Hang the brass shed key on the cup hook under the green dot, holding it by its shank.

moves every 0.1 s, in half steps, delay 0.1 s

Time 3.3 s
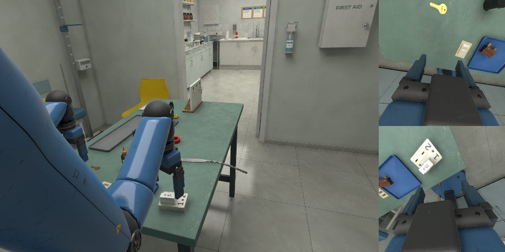C524 R477613385500600500576500435094e465572308 L385617441500600500599500488061e379577363

L491538587502408499463
L491544582503406501500
L490556573501406502500
L492564565501408502500
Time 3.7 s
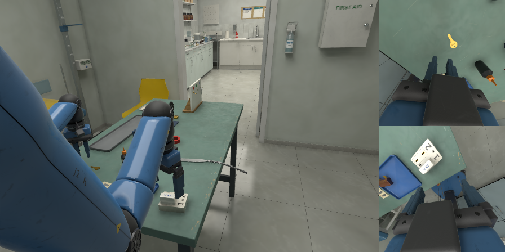C524 R476613385500600500576500435094e465572308 L382627459500600499583501556024e380572379

L495566550503418501500
L497560534502432499500
L497544518502452499500
L498526508503470501500
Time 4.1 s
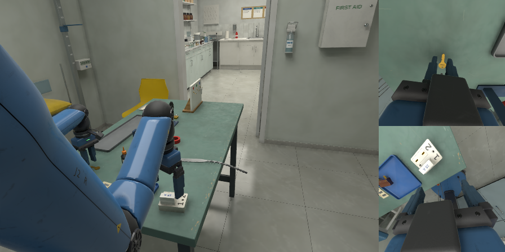C524 R477613385500600500576500435094e465572308 L382640467500600499545501589024e379567389

L499512503503486501500
hold
L502500499500500500500
hold
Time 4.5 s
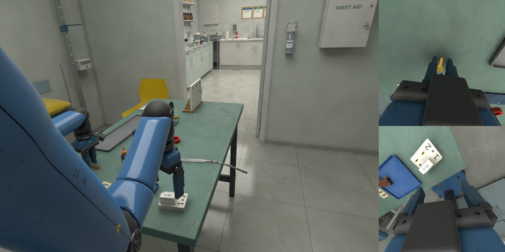C524 R477613385500600500576500435094e465572308 L382642467500600500539500592024e379567389

hold
hold
L501506497
L500512496
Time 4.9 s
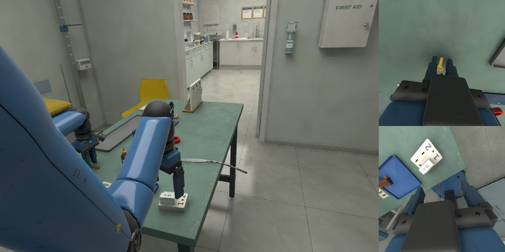C524 R476613385500600500576500435094e465572308 L382642467500600500539500592024e380567389

L502514496
L502512499
L502510499500502500500
L500506500
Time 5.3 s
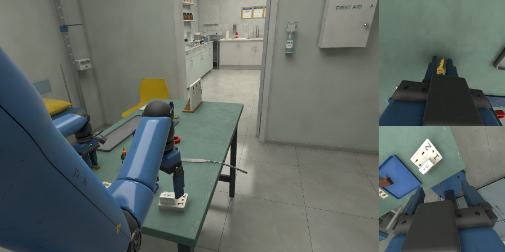C524 R477613385500600500576500435094e465572308 L382645467500600500539500592024e380566390

hold
hold
L500504500500500500476
hold
hold
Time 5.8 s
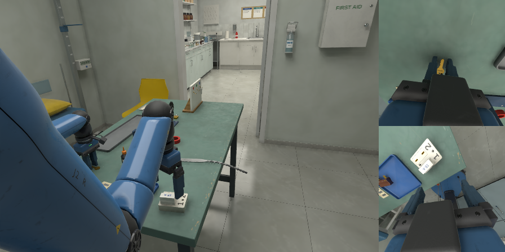C524 R477613385500600500576500435094e465572308 L382645467500600501540499592024e380567389

hold
hold
hold
hold
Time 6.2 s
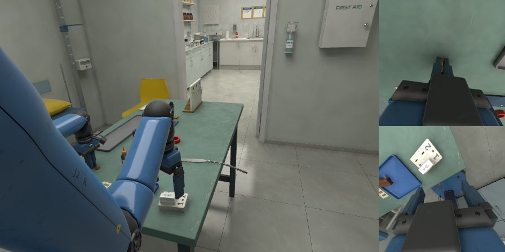C524 R477613385500600500576500435094e465572308 L382645467500600501540499592007e380566390

L499496498
L499486498
L500464500
L501446497
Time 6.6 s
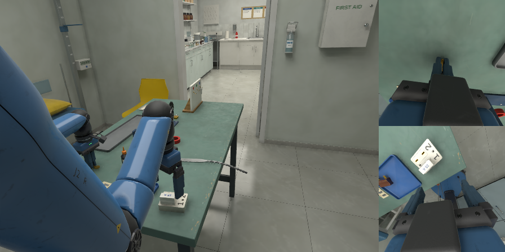C524 R476613385500600500576500435094e465572308 L382641467500600500540500592007e380567388

L501428497
L500414500
L500408500
L500408500
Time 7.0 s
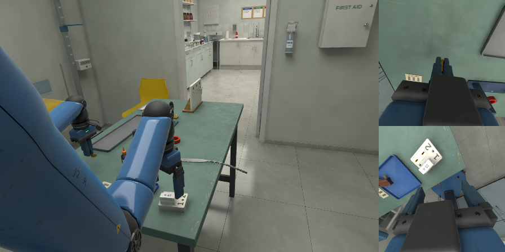C524 R477613385500600500576500435094e465572308 L382624467500600501540499592007e380568386

L500414500
L500424500
L500444500
L500466500
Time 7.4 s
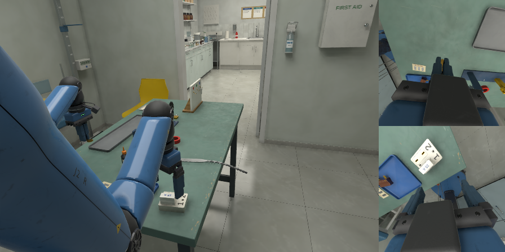C524 R477613385500600500576500435094e465572308 L382607467500600501540499592007e380567389

L500484500
hold
hold
hold
B501498500
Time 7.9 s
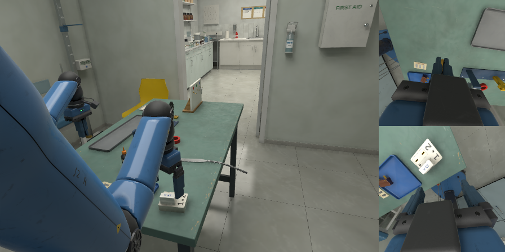C524 R477613385500600500576500435094e465572308 L382606467500600500540500592007e380567389

B502494502
B503488505
B505481507
B508473509
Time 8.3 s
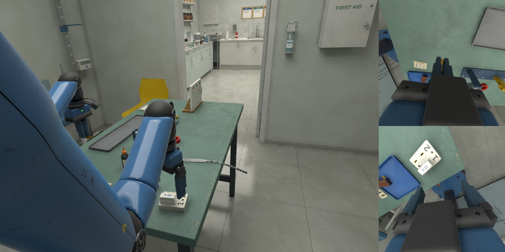C524 R479613384500600500577500436094e470572307 L384606465500600500539500592007e383567387

B510467512
B511462514
B513457515
B515451517
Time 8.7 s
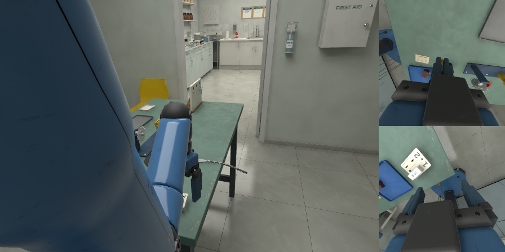C524 R492613380500600500580500439094e485572302 L393606456500600500535500594007e395567379

B516447519
B517443521
B519440522
B520437523
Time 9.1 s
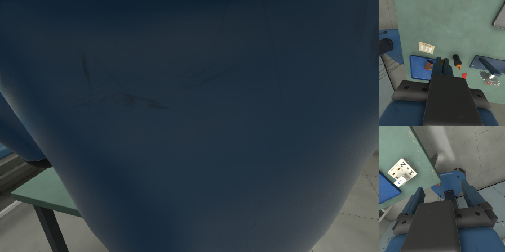C524 R510613375500600500583500445094e508572297 L407606445500600500529500596007e414567368

B520434524
B520432524
B521432524
B521432525
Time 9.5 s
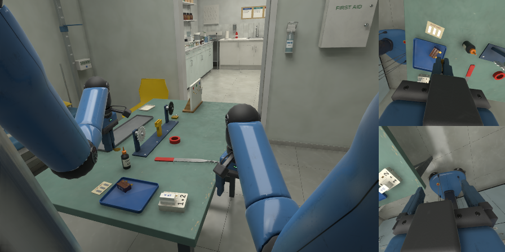C524 R533613371500600500587500451094e536572293 L425605433500600500522500598007e437567357

B521432525
B521433524
B520434524
B519436523
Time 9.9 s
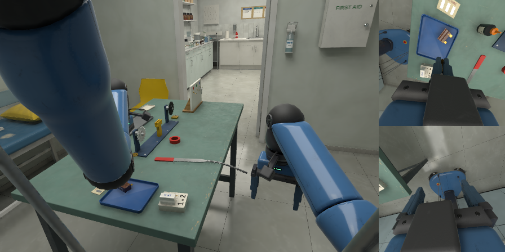C524 R555613368500600500591500457094e565572291 L443605422500600500514500599007e461567347

B518440522
B517444520
B516448519
B515452517
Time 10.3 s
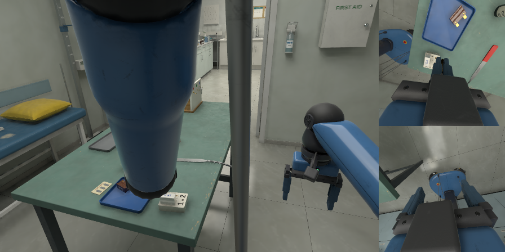C524 R575613367500600500593500463094e589572291 L459605414500600500508500600007e481567340

B513457515
B511462513
B509469512
B507475510
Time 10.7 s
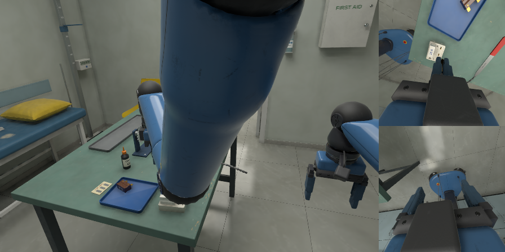C524 R588613367500600500594500467094e605572291 L470605409500600500504500600007e496567336

B505481507
B504488504
B502495502
hold
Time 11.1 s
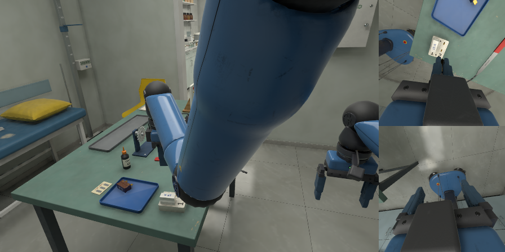C524 R592613367500600500595500469094e610572292 L474605407500600500502500600007e500567335

hold
hold
hold
hold
